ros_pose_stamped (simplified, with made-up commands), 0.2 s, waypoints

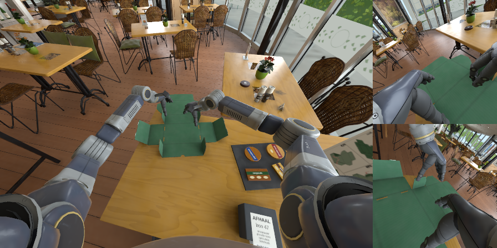R 594 -52 99, -7 12 -99, 86 51 0, 96, tips 15 -12 123, 21 104 125, 4 106 125, -12 107 122, -28 105 102. L 685 81 104, -3 -26 -97, -97 26 -4, 96, tips 16 12 123, 21 -106 124, 4 -106 126, -12 -107 121, -28 -104 102. Base. Head -3 52. Camera 110 -4 656, 62 -3 -79, -5 -100 0
right_pose: {position: {x: 0.5940, y: -0.0517, z: 0.0986}, orientation: {x: -0.496, y: -0.865, z: -0.034, w: 0.061}}
right_gripper: {position: 0.0960}
right_thumb: {thumb_x: 0.0152, thumb_y: -0.0119, thumb_z: 0.1231}
right_index: {index_x: 0.0206, index_y: 0.1041, index_z: 0.1248}
right_middle: {middle_x: 0.0037, middle_y: 0.1063, middle_z: 0.1255}
right_ring: {ring_x: -0.0124, ring_y: 0.1066, ring_z: 0.1221}
right_little: {little_x: -0.0284, little_y: 0.1045, little_z: 0.1021}
left_pose: {position: {x: 0.6850, y: 0.0812, z: 0.1037}, orientation: {x: 0.602, y: -0.788, z: 0.093, w: 0.091}}
left_gripper: {position: 0.0960}
left_thumb: {thumb_x: 0.0156, thumb_y: 0.0121, thumb_z: 0.1230}
left_index: {index_x: 0.0210, index_y: -0.1056, index_z: 0.1242}
left_middle: {middle_x: 0.0042, middle_y: -0.1060, middle_z: 0.1256}
left_ring: {ring_x: -0.0124, ring_y: -0.1071, ring_z: 0.1214}
left_little: {little_x: -0.0279, little_y: -0.1042, little_z: 0.1023}
base: {forward: 0.0000, left: 0.0000, turn_left: 0.000}
head: {pan: -0.051, tilt: 0.900}

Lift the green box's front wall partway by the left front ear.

right_pose: {position: {x: 0.5933, y: -0.0519, z: 0.0988}, orientation: {x: -0.470, y: -0.881, z: -0.032, w: 0.052}}
right_gripper: {position: 0.0805}
right_thumb: {thumb_x: 0.0153, thumb_y: -0.0008, thumb_z: 0.1242}
right_index: {index_x: 0.0205, index_y: 0.0921, index_z: 0.1258}
right_middle: {middle_x: 0.0037, middle_y: 0.0943, middle_z: 0.1255}
right_ring: {ring_x: -0.0125, ring_y: 0.0946, ring_z: 0.1221}
right_little: {little_x: -0.0274, little_y: 0.0955, little_z: 0.1071}
left_pose: {position: {x: 0.6762, y: 0.0817, z: 0.1048}, orientation: {x: 0.584, y: -0.802, z: 0.090, w: 0.088}}
left_gripper: {position: 0.0777}
left_thumb: {thumb_x: 0.0146, thumb_y: -0.0039, thumb_z: 0.1240}
left_index: {index_x: 0.0210, index_y: -0.0936, index_z: 0.1252}
left_middle: {middle_x: 0.0042, middle_y: -0.0940, middle_z: 0.1256}
left_ring: {ring_x: -0.0124, ring_y: -0.0951, ring_z: 0.1214}
left_little: {little_x: -0.0279, little_y: -0.0962, little_z: 0.1063}
base: {forward: 0.0000, left: 0.0001, turn_left: 0.000}
head: {pan: -0.049, tilt: 0.899}
